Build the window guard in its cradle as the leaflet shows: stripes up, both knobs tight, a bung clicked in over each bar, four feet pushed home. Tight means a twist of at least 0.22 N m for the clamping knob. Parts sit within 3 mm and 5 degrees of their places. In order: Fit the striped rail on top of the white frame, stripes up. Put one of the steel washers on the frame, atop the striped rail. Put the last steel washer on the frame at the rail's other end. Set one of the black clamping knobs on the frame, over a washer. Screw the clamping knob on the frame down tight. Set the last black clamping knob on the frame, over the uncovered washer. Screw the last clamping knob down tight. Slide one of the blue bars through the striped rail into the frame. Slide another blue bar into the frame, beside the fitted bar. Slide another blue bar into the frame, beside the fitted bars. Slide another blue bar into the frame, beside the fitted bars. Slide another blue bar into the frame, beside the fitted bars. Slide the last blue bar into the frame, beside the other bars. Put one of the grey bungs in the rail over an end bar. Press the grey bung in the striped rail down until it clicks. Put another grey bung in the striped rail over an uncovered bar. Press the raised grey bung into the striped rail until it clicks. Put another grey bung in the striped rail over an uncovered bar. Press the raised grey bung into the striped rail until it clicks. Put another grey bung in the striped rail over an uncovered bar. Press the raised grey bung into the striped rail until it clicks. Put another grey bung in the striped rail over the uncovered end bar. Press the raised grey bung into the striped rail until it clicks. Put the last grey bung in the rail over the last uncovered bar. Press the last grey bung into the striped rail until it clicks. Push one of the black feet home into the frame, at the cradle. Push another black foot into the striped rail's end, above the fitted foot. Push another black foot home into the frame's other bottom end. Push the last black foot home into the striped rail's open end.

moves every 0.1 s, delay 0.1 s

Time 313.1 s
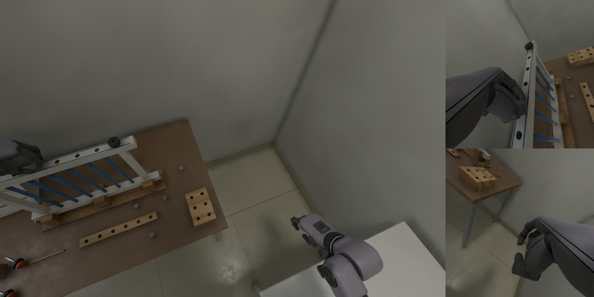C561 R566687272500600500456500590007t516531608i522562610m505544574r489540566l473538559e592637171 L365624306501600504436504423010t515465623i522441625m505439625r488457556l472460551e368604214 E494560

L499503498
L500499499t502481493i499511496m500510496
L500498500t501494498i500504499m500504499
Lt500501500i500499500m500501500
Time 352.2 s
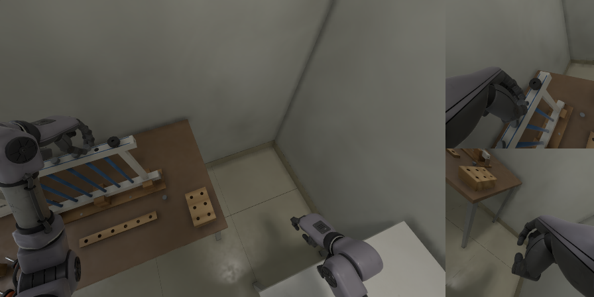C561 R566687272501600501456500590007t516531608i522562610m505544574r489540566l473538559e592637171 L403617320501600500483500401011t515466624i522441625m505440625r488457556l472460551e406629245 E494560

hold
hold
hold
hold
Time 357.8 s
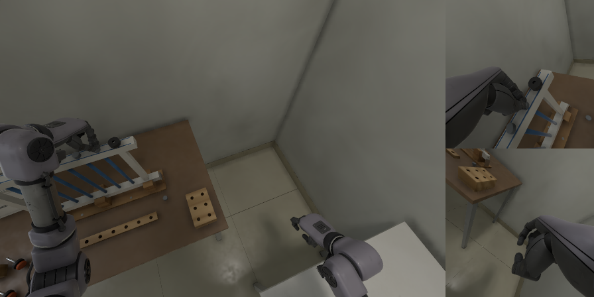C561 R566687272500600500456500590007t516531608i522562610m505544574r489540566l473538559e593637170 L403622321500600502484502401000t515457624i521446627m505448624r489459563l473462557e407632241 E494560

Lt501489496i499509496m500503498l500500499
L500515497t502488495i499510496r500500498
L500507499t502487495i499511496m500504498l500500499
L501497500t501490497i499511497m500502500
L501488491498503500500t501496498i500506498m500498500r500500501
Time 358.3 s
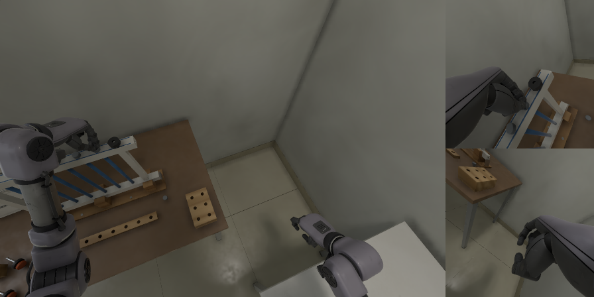C561 R566687271500600500456500590007t516531608i522562610m505544574r489540566l473538559e593637171 L403621321500600501484501401000t515456624i521446626m505449624r489459561l473462556e407631243 E494560

L502483480500506500500t500509500i501491501m500491501r500501504l500500502
L504494466500509501500t501515500i501486500m500486501r500501505l500501504
L510511457500511500500t501514500
L517528459499512499500i501492499l500500502
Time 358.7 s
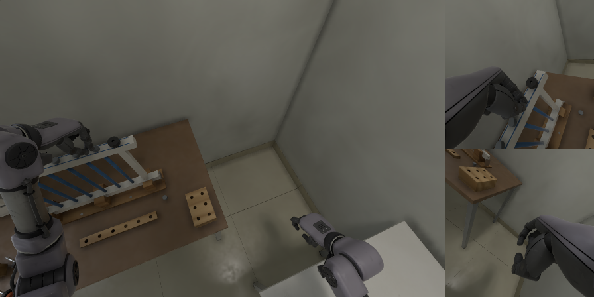C561 R566687272500600500456500590007t516531608i522562610m505544574r489540566l473538559e593637171 L405619310499600501473500404016t515468624i522438627m505436625r489460565l473463559e396630232 E494560

L521540469499511499500i500496498
L523547483500510499500i500498499m500499500
L523550492500510499500
L522552498500509499500
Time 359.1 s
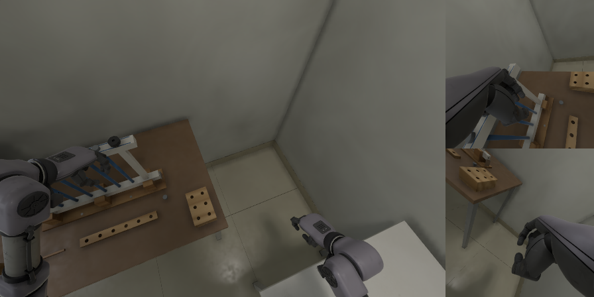C561 R566687271500600500456500590007t516531608i522562610m505544574r489540566l473538559e593637171 L414637301500600500459500409024t515472624i522434625m505434625r489460566l473462559e398639216 E494560

L522552503500508500500
L522553507500508500500
L521551509500507500500
L520552510500507501500
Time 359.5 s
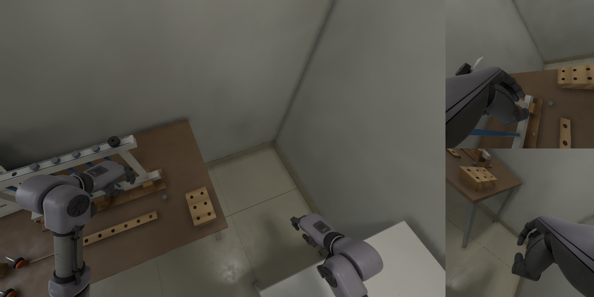C561 R566687272501600500456500590007t516531608i522562610m505544574r489540566l473538559e592637171 L422658303501600500449500414024t515472624i522433625m505434625r489460566l473462559e417649214 E494560

L520552510500507501500
L520551510501506500500
L519552510501505500500
L517551508500505501500
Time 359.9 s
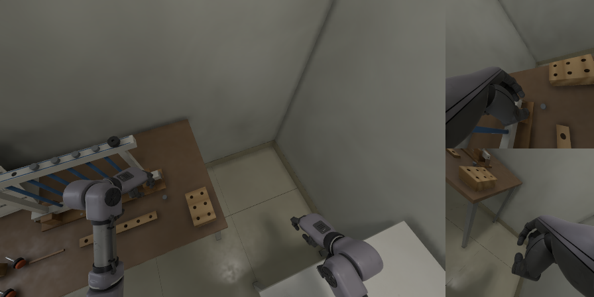C561 R566687272500600500456500590007t516531608i522562610m505544574r489540566l473538559e592637171 L430677307501600500442500419024t515472624i522433625m505434625r489460566l473462559e432652214 E494560

L514548506500505501500
L509538503501504500500
L504527501
L501514500
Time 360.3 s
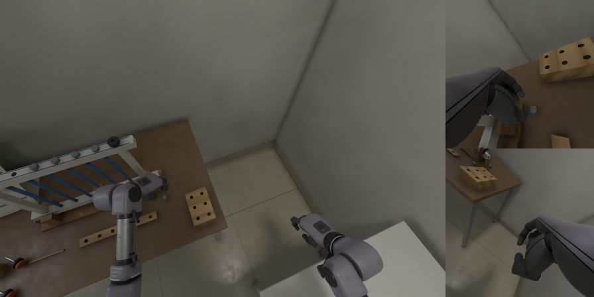C561 R566687271500600500456500590007t516531608i522562610m505544574r489540566l473538559e592637171 L435695309500600500437500423024t515472624i522433625m505434625r489460566l473462559e437653214 E494560

hold
hold
L500500500
hold
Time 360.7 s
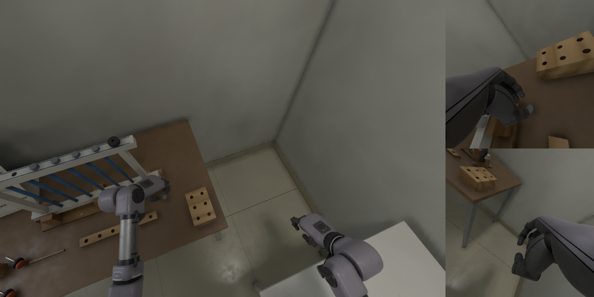C561 R566687271500600500456500590007t516531608i522562610m505544574r489540566l473538559e593637171 L435697309500600500437500422024t515472624i522433625m505434625r489460566l473462559e437653214 E494560

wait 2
L500509501
L501519501
L501523500
L500521500
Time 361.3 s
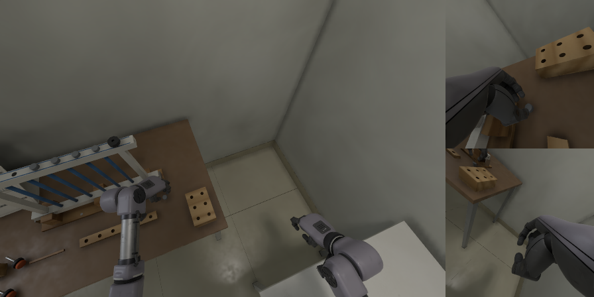C561 R566687271500600500456500590007t516531608i522562610m505544574r489540566l473538559e593637171 L435702309500600500437500422024t515472624i522433625m505434625r489460566l473462559e438653214 E494560

L499516500
L500511500
L500505500
hold
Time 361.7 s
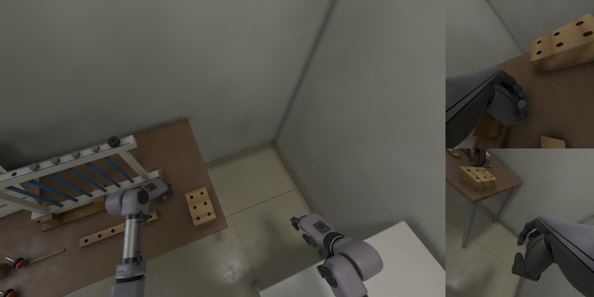C561 R566687271500600500456500590007t516531608i522562610m505544574r489540566l473538559e593637171 L435708309500600500437500422024t515472624i522433625m505434625r489460566l473462559e438653215 E494560

hold
L500500500t500497500i500503500m500504500
Lt500496500i500505500m500505500
Lm500505500
Lt500497500i500505500m500505500
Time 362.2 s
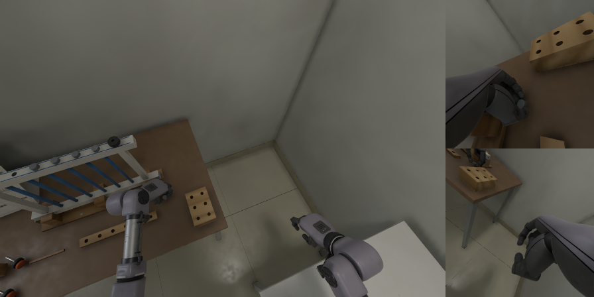C561 R566687271500600500456500590007t516531608i522562610m505544574r489540566l473538559e593637171 L435708309500600501437500422018t515470624i522437625m505437625r489460566l473462559e438653215 E494560

Lt500497500i500505500m500505500
Lt500502500i500505500m500500499
Li499506500m500499499
Lt501489497i500504498m500506497r500500499l500500499
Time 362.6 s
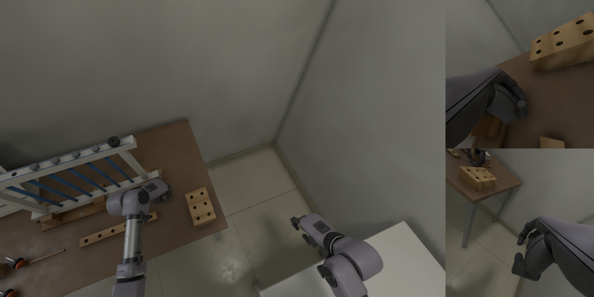C561 R566687271500600500456500590007t516531608i522562610m505544574r489540566l473538559e593637171 L435708309500600501437501422015t515471624i521441626m505440625r489460566l473462559e438653215 E494560

Lt502478493i499507496m500511496r500500497l500500497
Lt502481494i500505497m500509497
Lt502481494i499507497m500509497r500500497
Li499508497m500510496r500500497l500500498
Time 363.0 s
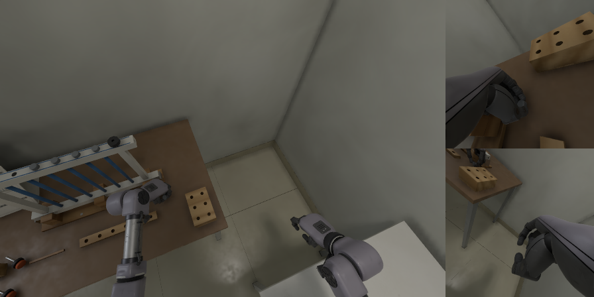C561 R566687271500600500456500590007t516531608i522562610m505544574r489540566l473538559e593637171 L435708309500600501437500422011t516467624i521442625m505441625r489460563l473462557e438653215 E494560

Ll500500498
Lm500511495r500500497l500500498
Lt501482494r500499497l500499498
L500494500
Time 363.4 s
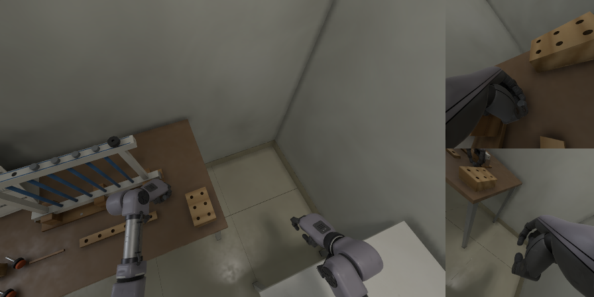C561 R566687271500600500456500590007t516531608i522562610m505544574r489540566l473538559e593637171 L435708309500600501437500422011t516467624i521442625m505441625r489460559l473462554e438653215 E494560

L500483500r500499498l500499498
L497470497
L493459493499501500500
L487452486t501480493i499509497m500512495r500499499l500499499
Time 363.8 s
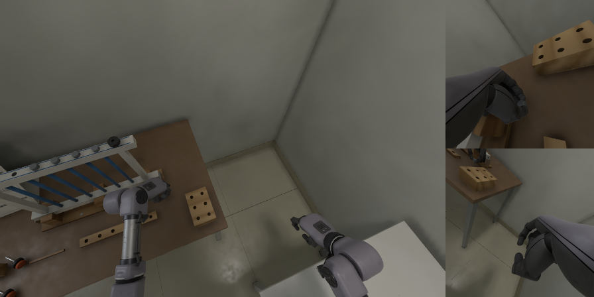C561 R566687272500600500456500590007t516531608i522562610m505544574r489540566l473538559e593637171 L434699308500600501437500422011t515467624i521442625m505441625r488459557l473461552e436653213 E494560

L481452481t502477492i499510497m500513494l500499499
L476452478t502475490i499512496m500514493r500499499
L473451478t502474489i499512495m500515492r500499499l500499499
L473452481
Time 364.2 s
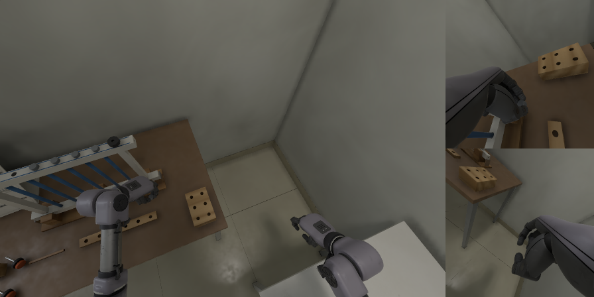C561 R566687271500600500456500590007t516531608i522562610m505544574r489540566l473538559e593637171 L426680301499600500436500423010t515467624i521442625m505441625r488458556l472460551e422651207 E494560

L472449484
L472448488
L472447492
L472448496
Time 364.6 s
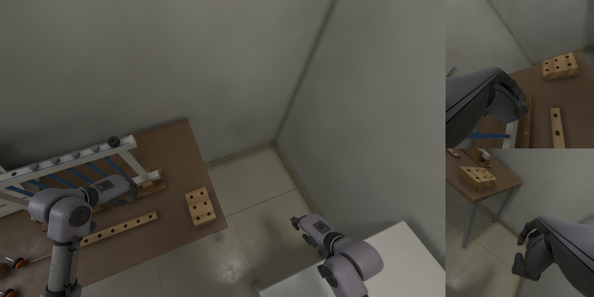C561 R566687271500600500456500590007t516531608i522562610m505544574r489540566l473538559e593637171 L414657294499600500436500423010t515467624i521442625m505441625r488457556l472459551e395639203 E494560

L470447499
L467449502
L465451504
L463455506
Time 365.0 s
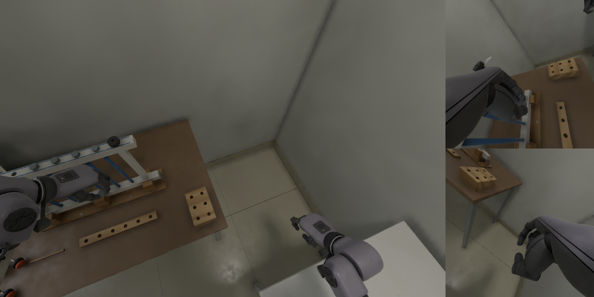C561 R566687271500600500456500590007t516531608i522562610m505544574r489540566l473538559e593637171 L403638294499600500436499423010t515467624i521442625m505441625r488457556l472459551e370613202 E494560

L460457508
L456462509
L452466509
L450473508
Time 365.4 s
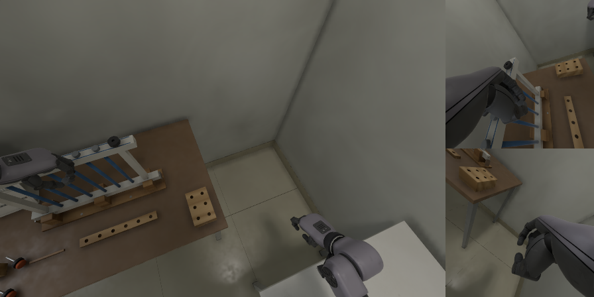C561 R566687271500600500456500590007t516531608i522562610m505544574r489540566l473538559e593637171 L386621298500600500436500423010t515467624i521442625m505441625r488457556l472459551e363597204 E494560

L445480509
L444490508
L445500507500499501500
L453508504
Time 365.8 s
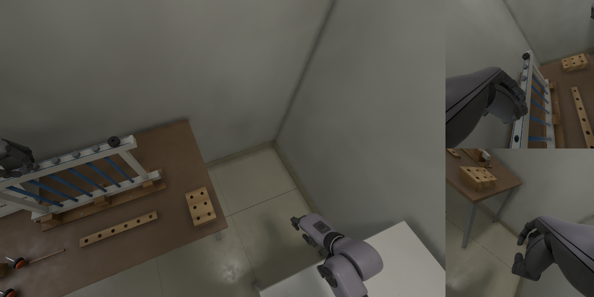C561 R566687272500600500456500590007t516531608i522562610m505544574r489540566l473538559e593637171 L361614301501600500437500423010t515467624i521442625m505441625r488457556l472459551e365597213 E494560

L467514502500500501500
L483513501
L493508501
Lt502475490i499511496m500516492
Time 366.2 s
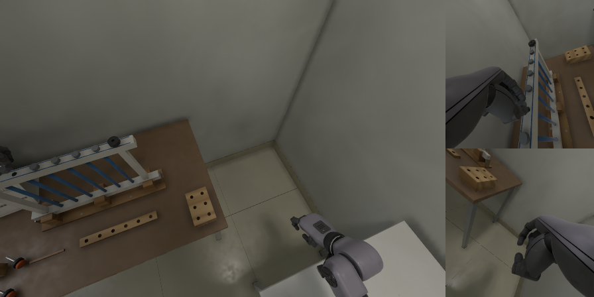C561 R566687271500600500456500590007t516531608i522562610m505544574r489540566l473538559e593637171 L352618302500600500436501423010t515467624i521442625m505441625r488457556l472459551e366599217 E494560

L500501500
hold
hold
hold
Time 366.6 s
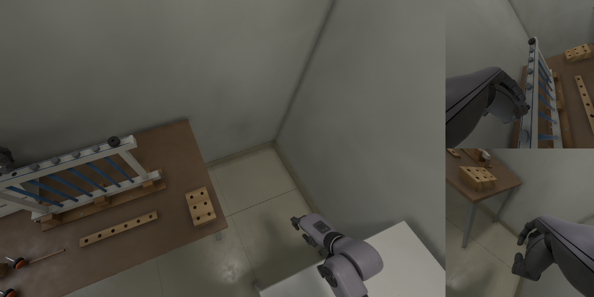C561 R566687271500600500456500590007t516531608i522562610m505544574r489540566l473538559e593637171 L352619302500600500436500423010t515467624i521442625m505441625r488457556l472459551e366599217 E494560

hold
L500506500502500499500
L501512499503500499500
L500514498502500499500
L499511498
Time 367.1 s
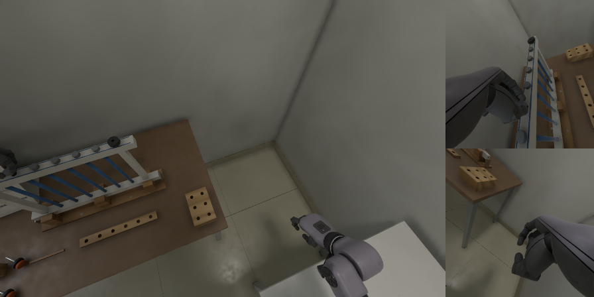C561 R566687271500600500456500590007t516531608i522562610m505544574r489540566l473538559e593637171 L352623302501600503436503423010t515467624i521442625m505441625r488457556l472459551e365599214 E494560

L499508499
L499509498
L499509497
hold
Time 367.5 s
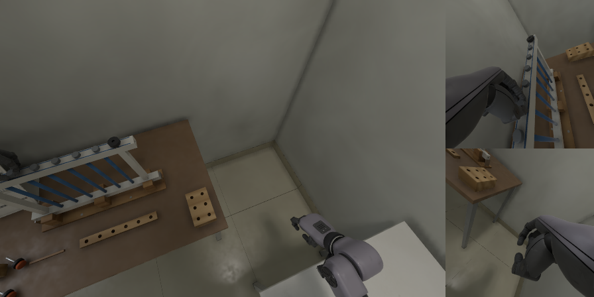C561 R566687272500600500456500590007t516531608i522562610m505544574r489540566l473538559e593637171 L352624302501600504436504423010t515466624i521442625m505441625r488457556l472459551e365599212 E494560

Lm500517491
hold
hold
L499507497
L499508497
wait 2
L500504498
L500500498t501482494i499509497m500513494
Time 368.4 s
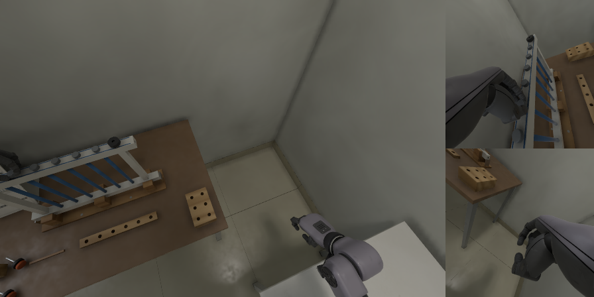C561 R566687271500600500456500590007t516531608i522562610m505544574r489540566l473538559e593637171 L352624302501600503436503423010t515466624i521442625m505441625r488457556l472459551e365599212 E494560

L500499499t500494498i500503499m500505498
Lt500500499i500499500m500499500
Lt500500499
Li500499500m500499500
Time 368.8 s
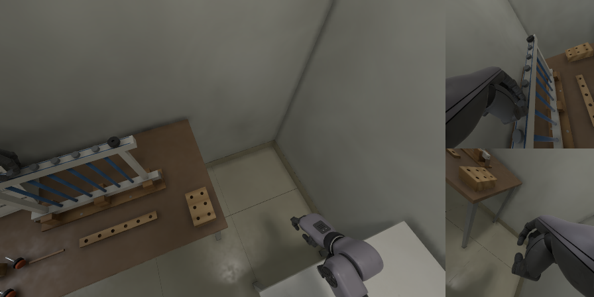C561 R566687271500600500456500590007t516531608i522562610m505544574r489540566l473538559e593637171 L352624302501600503437503423014t515468623i522440625m505438625r488457556l472459551e365599213 E494560

Lt500501500i500499500
L500498500t500502500i500498499m500499499
L500492502498500501500m500499499
L501487503497500501500m500499499
L501489503
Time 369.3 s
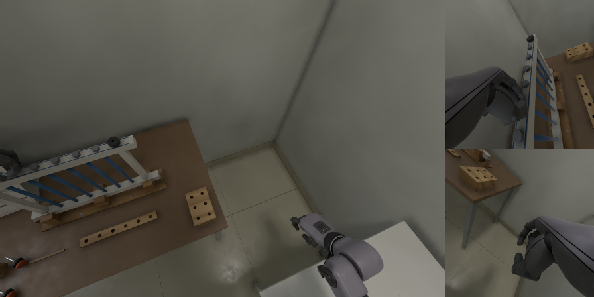C561 R566687271500600500456500590007t516531608i522562610m505544574r489540566l473538559e592637171 L352622302501600501436501423017t515470623i522438624m505437625r488457556l472459551e366600216 E494560

L500496501t500500501i500498501m500499501r500502504l500502504
Lr500501505l501503505
Lt500501501i500499501m500500501r500502510l501503508
Lt500497500i500504500m500504500l500501506
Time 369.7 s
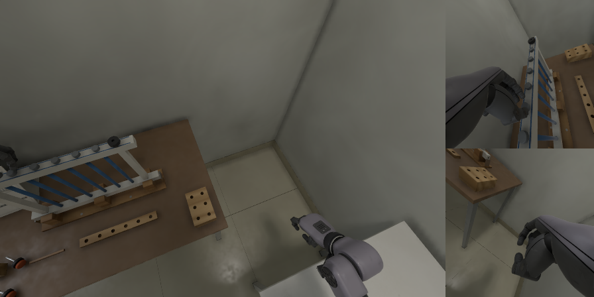C561 R566687271500600500456500590007t516531608i522562610m505544574r489540566l473538559e593637171 L352620302500600500437500423019t515470624i522436625m505436625r488459560l473462555e367600217 E494560

Lt500495500i499505500m500505500r500501505
Li499506500m500505500
Lt500496500i499505500m500505500
Lt500496500i499506500m500505500
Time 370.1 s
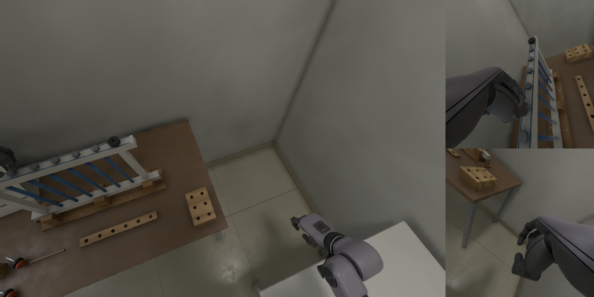C561 R566687271500600500456500590007t516531608i522562610m505544574r489540566l473538559e593637171 L352620303500600500437500423009t515466624i521442626m505442626r489460566l473462560e367600217 E494560

Lt500496500i499506500m500506500
Lt500496500i499505500m500506500
Lt500496500
L499504499t500496500
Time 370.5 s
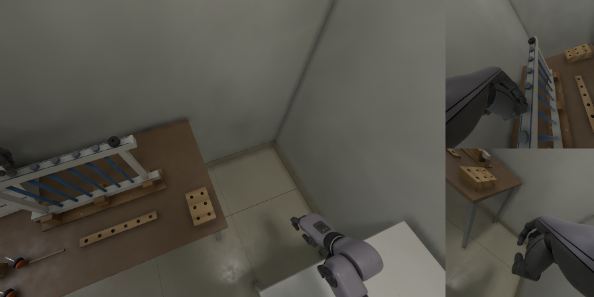C561 R566687271500600500456500590007t516531608i522562610m505544574r489540566l473538559e593637171 L352620303500600500437500423000t515461624i521448626m505448626r489460566l473462560e367600217 E494560

L499507499t500496500
L498510498t501494498i500505498m500504498r500500499l500500499
L498512497t502486494i499509496m500507496r500500497l500500497
L498514496t501486494
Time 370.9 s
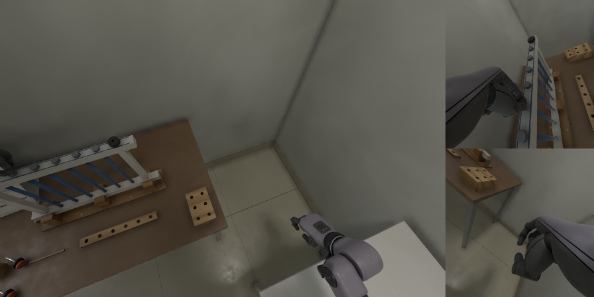C561 R566687272500600500456500590007t516531608i522562610m505544574r489540566l473538559e593637171 L352622302500600501436501423000t515458624i521447626m505451624r489460565l473462559e366600216 E494560

L497516495t503475488i499516493m500511494r500500497
L498517495t503475488i499518492m500511494r500500497l500500498
L498517495l500500498
Lr500500497l500500498
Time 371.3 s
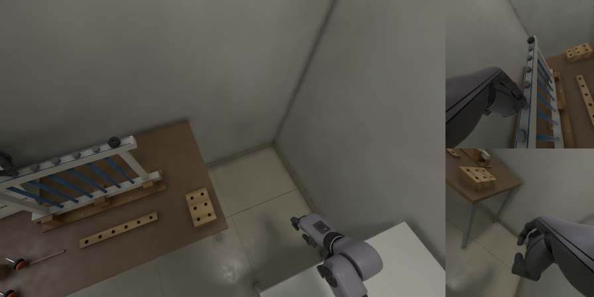C561 R566687272500600501456500590007t516531608i522562610m505544574r489540566l473538559e593637170 L352622302501600502436503423000t516454622i521447626m505454623r489460561l473462556e366599214 E494560

Lr500499497l500500498
R500499498 L498515495l500499498
R493494504 L499507497r500499497l500499498
R486489510 L501497501497499502500i499517493m500507495l500500498
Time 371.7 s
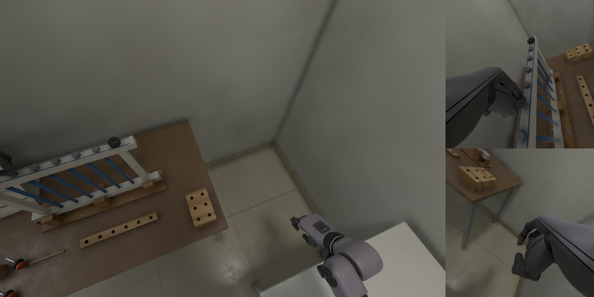C561 R565687272500600500456500590007t516531608i522562610m505544574r489540566l473538559e590639171 L352622302501600502436503423000t516454622i521446626m505455623r488459558l473462554e366599215 E494560

R483491514 L499489510497498502500t501490495i499508496m500499498r500500501l500501500
R485496514 L498484521498495502500t500512501i501490499m500487501r500501505l500501504
R492499510 L496495533498492502500t500525502i502481499m500475503r500500507l500500506
L496512542497490503500t499528503i502480500m500479502r500501506l500500506
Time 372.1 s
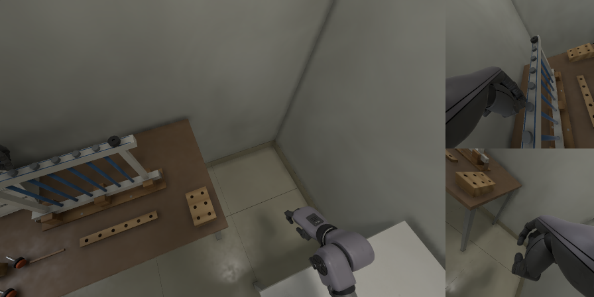C561 R559684278500600500456500590007t516531608i522562610m505544574r489540566l473538559e578646177 L351617308499600499440499420000t516457622i521443625m505448623r489459560l473463555e372602229 E494560

L497529542496489503500t499521501i501485500m500481501r500501505
L497538538496489503500
L493541534496489503500
L492536532497490503500t500501500
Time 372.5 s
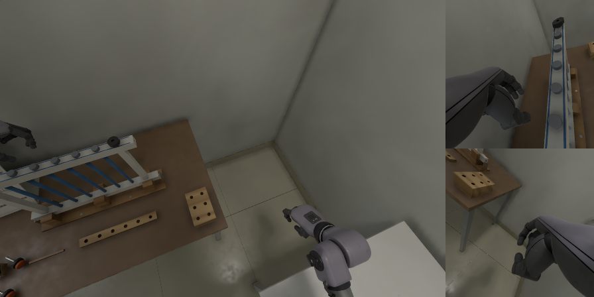C561 R559684278500600500456500590007t516531608i522562610m505544574r489540566l473538559e577646177 L348631325498600493455493411044t515483624i523424625m505424625r489460566l473462559e384603248 E494560

L494528527497492503500
L496520520498494502500
L498510510
hold
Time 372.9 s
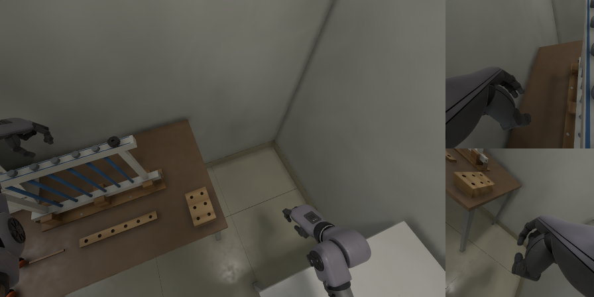C561 R559684278500600500456500590007t516531608i522562610m505544574r489540566l473538559e578646177 L347640333497599489462489408044t515483624i523424625m505424625r489460566l473462560e390596258 E494560

hold
hold
B500501500
B498504500
